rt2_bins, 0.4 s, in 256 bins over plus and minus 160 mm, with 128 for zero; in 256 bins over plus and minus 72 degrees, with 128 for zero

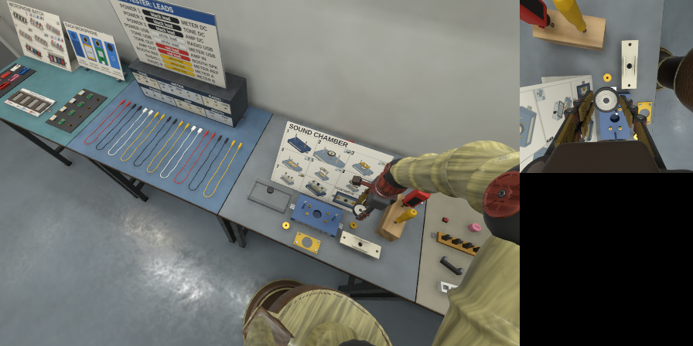R 484 109 176, 1 -1 -100, -97 -23 -1, 54. Base. Camera 28 233 987, 38 29 -88, 61 -79 0

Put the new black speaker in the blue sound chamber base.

0 101 183 124 128 128 128 170 128 128 128
